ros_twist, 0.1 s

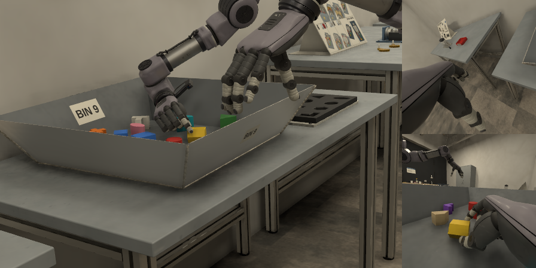R 359 -215 751, -25 67 -70, 60 67 43, 20, tips 15 21 125, 22 69 126, 5 43 75, -11 40 66, -27 37 60. L 487 386 956, 0 0 -100, -100 0 0, 96, tips 15 12 123, 26 -105 124, 5 -106 125, -16 -106 122, -40 -102 103. Base. Camera 948 1173 1149, -40 -88 -26, -90 42 -6

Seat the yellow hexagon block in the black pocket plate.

right_twist: {linear: {x: 0.000, y: 0.000, z: 0.000}, angular: {x: 0.00, y: 0.00, z: 0.00}}
right_gripper: {position: 0.004}
right_thumb: {thumb_x: 0.000, thumb_y: 0.060, thumb_z: -0.019}
right_index: {index_x: -0.010, index_y: -0.052, index_z: -0.020}
right_middle: {middle_x: 0.000, middle_y: 0.000, middle_z: -0.010}
right_ring: {ring_x: 0.000, ring_y: 0.000, ring_z: -0.012}
right_little: {little_x: 0.000, little_y: 0.000, little_z: -0.012}
left_twist: {linear: {x: 0.000, y: 0.000, z: 0.000}, angular: {x: 0.00, y: 0.00, z: 0.00}}
left_gripper: {position: 0.096}
left_thumb: {thumb_x: 0.000, thumb_y: 0.000, thumb_z: 0.000}
left_index: {index_x: 0.000, index_y: 0.000, index_z: 0.000}
left_middle: {middle_x: 0.000, middle_y: 0.000, middle_z: 0.000}
left_ring: {ring_x: 0.000, ring_y: 0.000, ring_z: 0.000}
left_little: {little_x: 0.000, little_y: 0.000, little_z: 0.000}
cmd_vel: {linear: {x: 0.000, y: 0.000}, angular: {z: 0.00}}
